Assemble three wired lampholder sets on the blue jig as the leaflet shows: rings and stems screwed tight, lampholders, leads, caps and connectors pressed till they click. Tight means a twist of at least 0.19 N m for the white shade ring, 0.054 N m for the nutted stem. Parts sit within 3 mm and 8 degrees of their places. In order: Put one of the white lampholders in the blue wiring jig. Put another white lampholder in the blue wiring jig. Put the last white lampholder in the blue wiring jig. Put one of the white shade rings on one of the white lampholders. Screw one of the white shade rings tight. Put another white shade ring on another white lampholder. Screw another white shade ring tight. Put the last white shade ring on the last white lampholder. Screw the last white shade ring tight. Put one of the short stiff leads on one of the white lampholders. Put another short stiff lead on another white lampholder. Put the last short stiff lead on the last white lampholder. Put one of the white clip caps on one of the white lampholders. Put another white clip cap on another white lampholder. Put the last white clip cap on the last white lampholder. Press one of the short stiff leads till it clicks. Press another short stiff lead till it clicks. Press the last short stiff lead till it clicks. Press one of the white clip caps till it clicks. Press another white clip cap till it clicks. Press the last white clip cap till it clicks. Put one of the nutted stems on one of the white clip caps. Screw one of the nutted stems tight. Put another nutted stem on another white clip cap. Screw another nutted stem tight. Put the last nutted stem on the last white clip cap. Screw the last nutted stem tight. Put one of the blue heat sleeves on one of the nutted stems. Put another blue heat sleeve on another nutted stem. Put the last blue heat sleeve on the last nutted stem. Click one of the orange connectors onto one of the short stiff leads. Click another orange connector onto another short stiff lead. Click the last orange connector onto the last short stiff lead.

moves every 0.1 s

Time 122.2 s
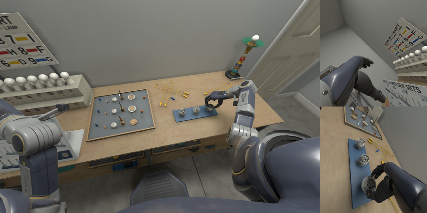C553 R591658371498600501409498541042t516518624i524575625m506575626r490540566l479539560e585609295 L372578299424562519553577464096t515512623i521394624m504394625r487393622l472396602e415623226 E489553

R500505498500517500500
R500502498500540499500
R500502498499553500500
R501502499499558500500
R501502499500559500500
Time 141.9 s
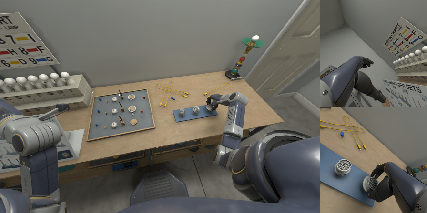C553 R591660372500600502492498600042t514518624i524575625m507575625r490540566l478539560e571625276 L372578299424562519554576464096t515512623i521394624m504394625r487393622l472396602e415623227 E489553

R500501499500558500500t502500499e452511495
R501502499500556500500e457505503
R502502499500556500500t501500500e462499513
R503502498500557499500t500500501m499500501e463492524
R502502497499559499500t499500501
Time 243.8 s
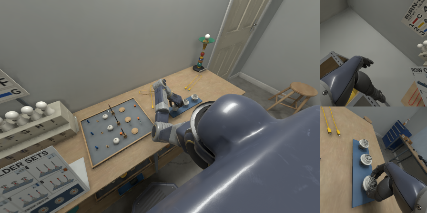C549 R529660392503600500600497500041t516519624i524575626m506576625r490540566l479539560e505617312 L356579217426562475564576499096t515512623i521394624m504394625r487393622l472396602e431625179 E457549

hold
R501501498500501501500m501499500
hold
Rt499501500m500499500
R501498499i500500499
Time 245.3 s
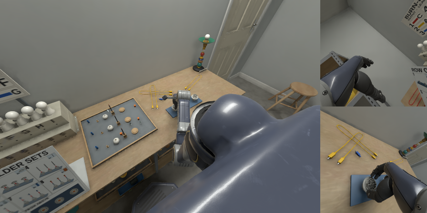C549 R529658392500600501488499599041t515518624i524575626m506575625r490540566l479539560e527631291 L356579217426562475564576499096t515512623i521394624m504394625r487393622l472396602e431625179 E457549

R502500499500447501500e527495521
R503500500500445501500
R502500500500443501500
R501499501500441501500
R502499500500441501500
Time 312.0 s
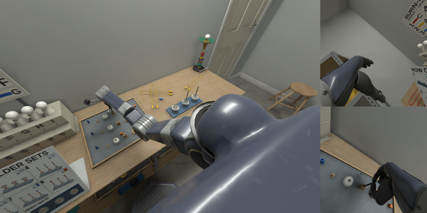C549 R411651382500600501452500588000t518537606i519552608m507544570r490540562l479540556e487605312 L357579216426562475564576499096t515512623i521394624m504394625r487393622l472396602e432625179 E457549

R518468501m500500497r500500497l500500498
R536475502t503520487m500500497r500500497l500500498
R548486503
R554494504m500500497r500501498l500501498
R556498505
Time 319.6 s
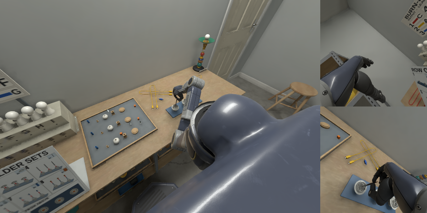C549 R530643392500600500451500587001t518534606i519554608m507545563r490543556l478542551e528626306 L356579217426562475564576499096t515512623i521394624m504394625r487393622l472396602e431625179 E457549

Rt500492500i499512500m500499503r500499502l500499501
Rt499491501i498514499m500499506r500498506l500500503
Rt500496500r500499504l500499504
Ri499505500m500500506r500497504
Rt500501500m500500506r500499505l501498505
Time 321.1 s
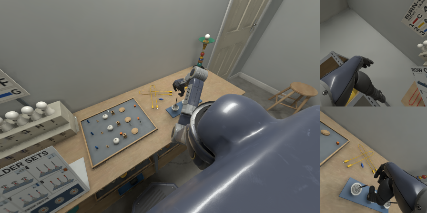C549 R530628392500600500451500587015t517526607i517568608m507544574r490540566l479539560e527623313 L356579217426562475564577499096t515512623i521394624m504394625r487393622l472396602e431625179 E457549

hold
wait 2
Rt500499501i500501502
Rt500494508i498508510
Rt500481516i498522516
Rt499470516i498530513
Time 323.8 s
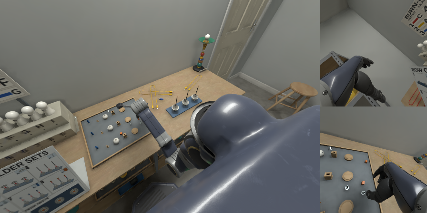C549 R462649362484599501497498600030t515516624i515578625m506544574r490540565l478539559e522632284 L356579217426562475564576499096t515512623i521394624m504394625r487393622l472396602e432625179 E457549

R463514466499509504500t500497500
R464513464499510504500
R466513463500510503500
R468513461500509503500
R469513460500509504500
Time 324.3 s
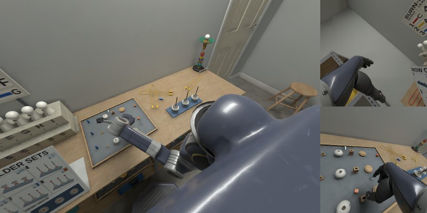C549 R443656342478598504515499599032t515514624i515579625m506544575r490540566l478539559e520632283 L356579217426562475564576499096t515512623i521394624m504394625r487393622l472396602e432625179 E457549

R471513460500509504500
R475512462500508503500
R480509469500507502500
R486506478499505502500
R493503488
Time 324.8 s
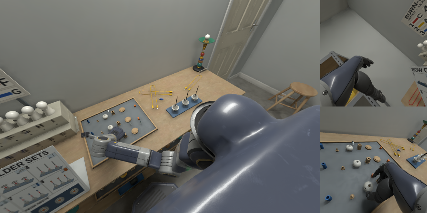C549 R432662325475596508527500596032t515514624i515579625m506544575r490540566l478539559e514630282 L356580217426562475564576499096t515512623i521394624m504394625r487393622l472396602e432625179 E457549

hold
R501499500500500500500
hold
R501501500
R502509501
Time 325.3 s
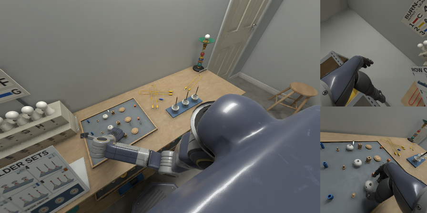C549 R431662325475596508527500596032t515514624i515579625m506544575r490540566l478539559e513630282 L356579217426562475564576499096t515512623i521394624m504394625r487393622l472396602e432625179 E457549

R502516502
R502518501
R501516500
R501509500
hold
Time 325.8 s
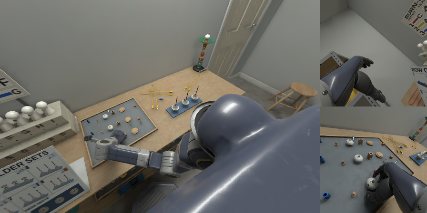C549 R432670326475597508528500596032t515514624i515579625m506544575r490540566l478539559e514631282 L356579217426562475564576499096t515512623i521394624m504394625r487393622l472396602e432625179 E457549

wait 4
R502499500
hold
hold
R501500500
hold
Rt500506500i500495500
hold
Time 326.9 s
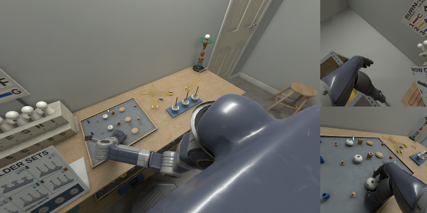C549 R432670326475597508528500596028t515517624i515577625m506544575r490540566l478539559e515631282 L356579217426562475564576499096t515512623i521394624m504394625r487393622l472396602e432625179 E457549

Ri500495500
Rt500504500i500495500
Rt500504500i500495500
hold
Rt500501500i500498500
Rt501505499i501494499m500500498r500500499l500500499
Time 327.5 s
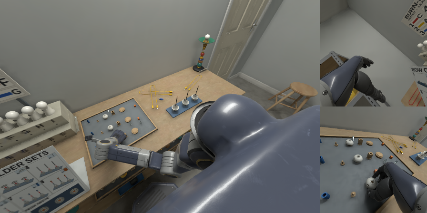C549 R432670326475596508528500596021t515521624i515572625m507544575r490540566l478539559e515631282 L356579217426562475564576499096t515512623i521394624m504394625r487393622l472396602e432625179 E457549

Rt501508498i501492498m500500497r500500497l501500497
Rm500500497
R501491500t500509499i501491499m500500497r500500497
R502476501m500500497r500500497l501500498
R509467508m500500497l501500498
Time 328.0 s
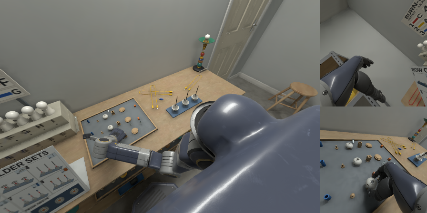C549 R432663326475596508527500596020t515522624i515570626m507544570r490540561l479539556e514631282 L356579217426562475564576499096t515512623i521394624m504394625r487393622l472396602e432625179 E457549

R520468520m500500497r500500497l500500498
R530475531t501508498i501492498m500500497r500500497l500500498
R536484537t501506499i501493499m500500497l500500498
R539489539t501505499i501494499r499501499l500501499
R539490539500499500500t501507499i501493499m500501499
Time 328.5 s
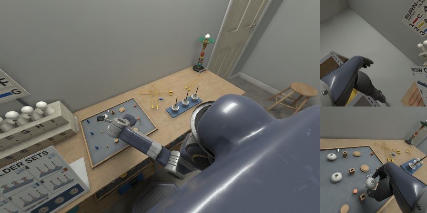C549 R449653344475597507527500596020t515522624i515570626m507544565r490541558l479540553e520632282 L356579217426562475564576499096t515512623i521394624m504394625r487393622l472396602e432625179 E457549

R538490539t501508499i501492498m500501499r499502499l500501499
R538490539m500501499l500501499
R538490539m500500499
R538489539t501509498m500500499r500501499l500501499
R539489539
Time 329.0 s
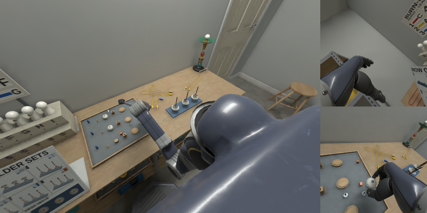C549 R469647366475597507526500596020t515522624i516570625m507545564r490542557l478541552e523632283 L356579217426562475564576499096t515512623i521394624m504394625r487393622l472396602e432625179 E457549

R540490538
R540490537
R541489535
R542488534
R544489532501499500500
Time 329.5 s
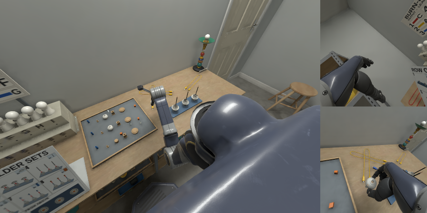C549 R491642386475597506526500597020t515522624i516570625m507545564r490543557l478542551e520630291 L356579217426562475564576499096t515512623i521394624m504394625r487393622l472396602e432625179 E457549

R545489530
R546489529
R547488527
R548488525
R549488523
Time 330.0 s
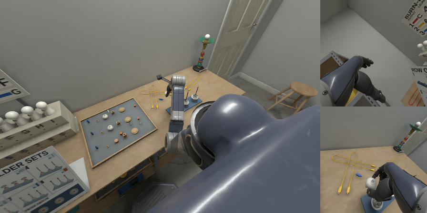C549 R517636402474596507525500597020t515522624i516570625m507545564r490543557l478542551e519626304 L356579217426562475564576499096t515512623i521394624m504394625r487393622l472396602e432625179 E457549

R550488522500500500500
R550488520
R551488518
R551488517501499499500
R551488516
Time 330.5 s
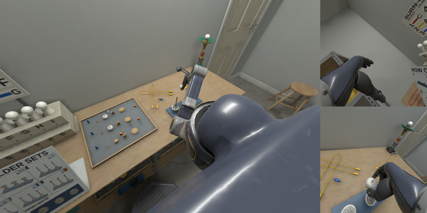C549 R544630413475597506524500597020t515522624i516570625m507545564r490543557l478542551e526618320 L356579216426562475564577499096t515512623i521394624m504394625r487393622l472396602e431625179 E457549

R552488516
R552488516
R550488516500500500500
R548488515
R541492512
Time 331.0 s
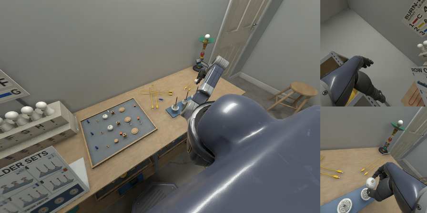C549 R571624422474596506523501597020t515522624i516570625m507545564r490543557l478542551e540605333 L356579216426562475564577499096t515512623i521394624m504394625r487393622l472396602e431625178 E457549

R528501507
R514505503
R505503500
hold
hold
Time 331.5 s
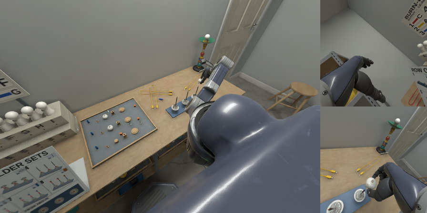C549 R577625424475597506524500597020t515522624i516570625m507545564r490543557l478542551e545601335 L356579217426562475564577499096t515512623i521394624m504394625r487393622l472396602e431625179 E457549

hold
hold
hold
R499499498
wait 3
R494506492501503500500
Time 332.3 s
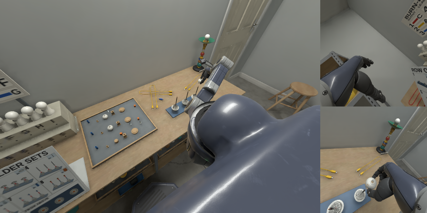C549 R576625424475597506524500597020t515522624i516570625m507545564r490543557l478542551e544601335 L356579217426562475564577499096t515512623i521394624m504394625r487393622l472396602e431625179 E457549

R490514486502505500500
R492519489501504500500t502508499i500492498m500500499r500501499l500500499
R498519496
R500520499
R501521499
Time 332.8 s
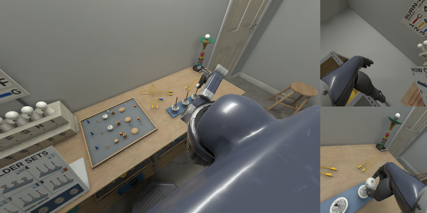C549 R574635421475596509529499596020t516522624i515570625m507545563r490543556l478542551e540609329 L356579217426562475564577499096t515512623i521394624m504394625r487393622l472396602e431625179 E457549

R500524498
R500527499
R500531499
R500534499
R500528499t499509498
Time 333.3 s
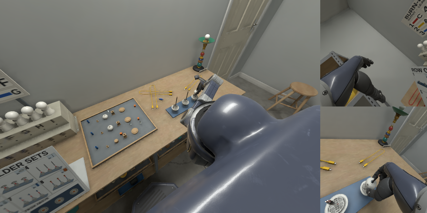C549 R574652421475596508529499596020t516522624i515570625m507545563r490543556l478542551e540612326 L356579217426562475564577499096t515512623i521394624m504394625r487393622l472396602e431625179 E457549

R500520499
R500513499
R500508498
R500504498
hold
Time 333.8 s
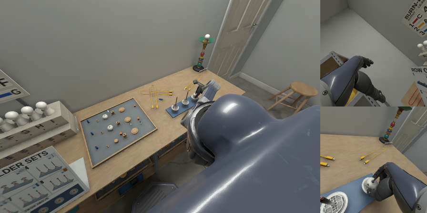C549 R573659421475596509529499596020t515523624i514571625m507545563r490543556l478542551e540613325 L356579217426562475564577499096t515512623i521394624m504394625r487393622l472396602e431625179 E457549

hold
R500499499t501503499i501495499
Rt500499500i500499500
R500498499t500498500i500501500
Rt500497500i500503500
R500498499t500496500i500504500
R500495499t500494500i500506500m500499503r500499502l500499501
R500482499m500499506r500498506l501498505
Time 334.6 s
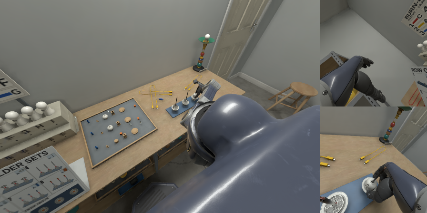C549 R573657421475596508529499596029t515517624i514577625m507544564r490543557l478541551e540613325 L356579217426562475564577499096t515512623i521394624m504394625r487393622l472396602e431625179 E457549

R500467499t500496500r500499504l501499504
R500454499m500500506r500497504l501498504
R500447499i501501500m500500506r500498504l501499504
R500444499r500499505
R498446498l500501503
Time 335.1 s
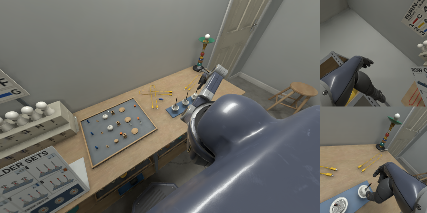C549 R573631421475597509529498596032t515514624i515580625m507543574r490540565l479539558e540609329 L356579217426562475564577499096t515512623i521394624m504394625r487393622l472396602e431625179 E457549

R486452496500498500500l500500502
R472463492500495500500
R459484488500494501500
R452502486499493501500
R449512485499493500500
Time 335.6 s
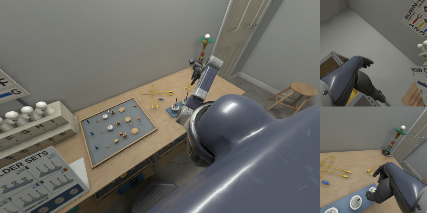C549 R554621415475597506520499598032t515514624i515580625m507544574r490540566l479539560e534610329 L356579217426562475564576499096t515512623i521394624m504394625r487393622l472396602e431625179 E457549

R449514485500492500500
R449514485500492501500
R449514485500493501500
R449514485500493500500
R449514485500492500500
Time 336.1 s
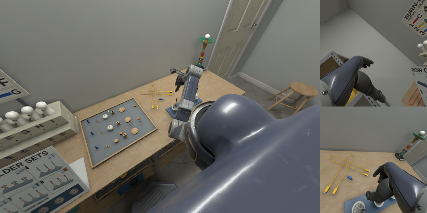C549 R526629407474597503506499600032t515514624i515580625m507544574r490540566l479539560e524620317 L356579217426562475564577499096t515512623i521394624m504394625r487393622l472396602e431625179 E457549

R450513484500493500500
R450513483499493500500
R451513482499493501500
R451514481500493501500
R451514480500493500500
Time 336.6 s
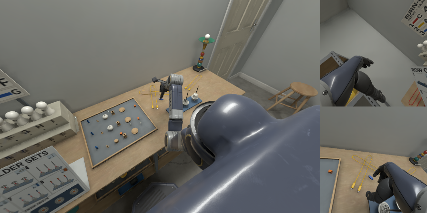C549 R499637397474597499493499600032t515514624i515580625m507544574r490540566l479539560e519625306 L356579217426562475564576499096t515512623i521394624m504394625r487393622l472396602e432625179 E457549

R452513479500493500500
R453513478500493500500
R453513477500493501500
R453513476500493501500
R453513475500493500500
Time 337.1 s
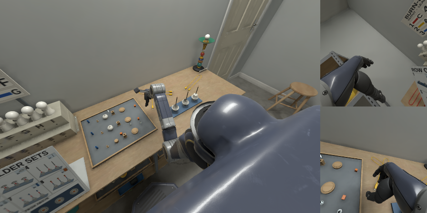C549 R473644385474597495480499598032t515514624i515580625m507544574r490540566l479539560e518628297 L356579217426562475564576499096t515512623i521394624m504394625r487393622l472396602e432625179 E457549

R454513474500493500500
R454513473500493500500
R455513473500493500500
R456513473500493501500
R456513472500493501500
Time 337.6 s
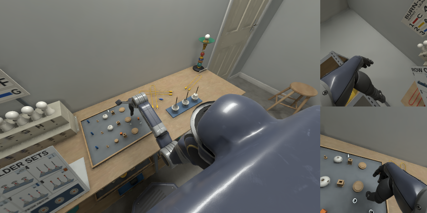C549 R448652370475597492467499594032t515514624i515580625m507544574r490540566l479539560e516629292 L356579217426562475564576499096t515512623i521394624m504394625r487393622l472396602e432625179 E457549

R455513472500493500500
R455513472500493500500
R456512472500493500500
R457511473500494501500
R460511475500494501500
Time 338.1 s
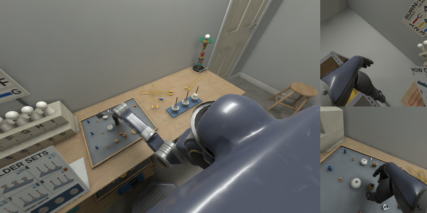C549 R423659354477597489455500590032t515514624i515580625m507544574r490540566l479539560e510628292 L357579217426562475564576499096t515512623i521394624m504394625r487393622l472396602e432625179 E457549

R468509479500495500500
R477506485500497500500
R488503492
R497501497500499501500
hold
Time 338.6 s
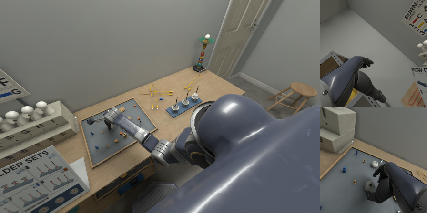C549 R415662349477597488451500587032t515514624i515580625m507544574r490540566l479539560e506626292 L357579217426562475564576499096t515512623i521394624m504394625r487393622l472396602e432625179 E457549

hold
hold
hold
R502499501
R503499501
hold
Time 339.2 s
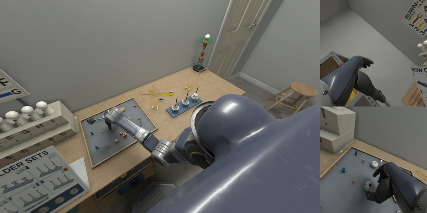C549 R415661349477597488451500587032t515514624i515580625m507544574r490540566l479539560e506626292 L357579217426562475564576499096t515512623i521394624m504394625r487393622l472396602e432625179 E457549

hold
hold
R501509500
R500518500500500499500
R501520500
R501516500
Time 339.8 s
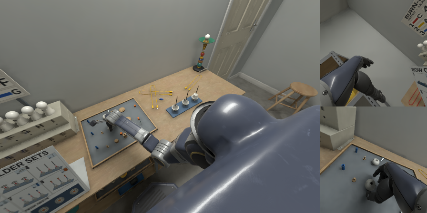C549 R415668349478597488451500587032t515514624i515580625m507544574r490540566l479539560e507627292 L357579217426562475564576499096t515512623i521394624m504394625r487393622l472396602e432625179 E457549

R501509500
hold
R501499499
hold
hold
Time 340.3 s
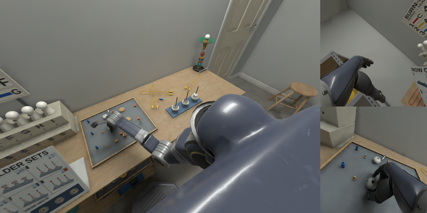C549 R415670349478597488451500587032t515514624i515580625m507544574r490540566l479539560e507627292 L357579217426562475564576499096t515512623i521394624m504394625r487393622l472396602e432625179 E457549

hold
Rt500508500i500492500
Rt500503500i500498500
Rt500507500i500494500m500500498r500500498l500501498
Ri500496500m499500500r500500501l501500500
Rr500500501
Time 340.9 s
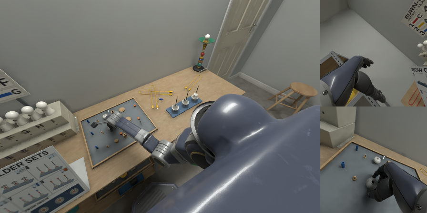C549 R415670349478597488451500587022t515521624i515573625m506543573r490540566l479539559e507627292 L357579217426562475564576499096t515512623i521394624m504394625r487393622l472396602e432625179 E457549

Rt500503500i500496500r500500501l500500501
Rt500501500i500498500m500500501
Rt500505499i500494499m500500499r500500498l500500498
Rt501507499i501492499m501500497r500500497l501500497
Rr500500497
R502491500t501508499i501491499m500500497r500500497l501501497
R502476501t500509498i500491498m500500497r500500497
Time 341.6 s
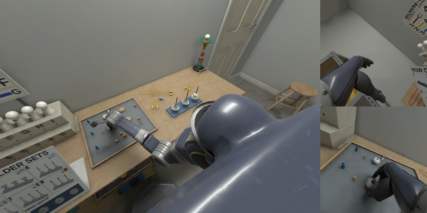C549 R415667349478597488451500587020t515522624i516571626m506543570r490540562l479540556e507627292 L357579217426562475564576499096t515512623i521394624m504394625r487393622l472396602e432625179 E457549

R510466505m500500497r500500497l500500498
R525466513i501491498m500500497r500500497l500500498
R538473520
R545480524t501509499m500500497r500501497l500501498
R548484526
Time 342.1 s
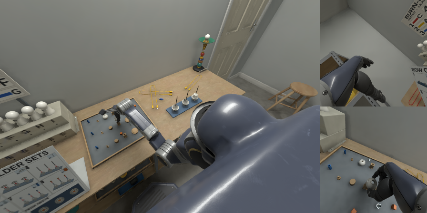C549 R432653359478597488451500587019t515522624i515570625m506543566r490541558l479540553e511628293 L357579217426562475564576499096t515512623i521394624m504394625r487393622l472396602e432625179 E457549

R549486526
R548486526m500501498r500501498l500501499
R548487526
R549487526
R549486525m500501499r499502499l500501499
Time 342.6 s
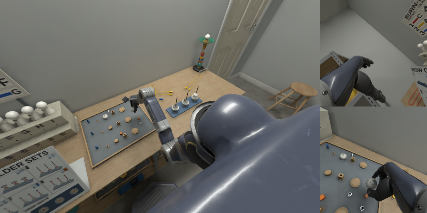C549 R458645373478597488451500587020t515522624i515570625m507544563r490542556l478541551e516629295 L356579217426562475564576499096t515512623i521394624m504394625r487393622l472396602e432625179 E457549

R549485524499499500500
R549485523
R549486523500500500500
R550486522
R550486521
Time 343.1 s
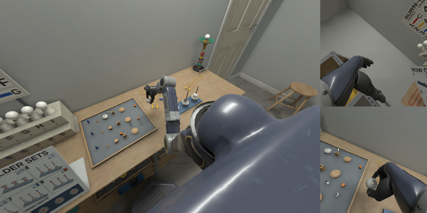C549 R485638386477597487451500587020t515522624i515570625m506545563r490543556l478542551e519626303 L356579217426562475564576499096t515512623i521394624m504394625r487393622l472396602e432625179 E457549

R551486520
R551486519
R551485518
R551485517
R551485517
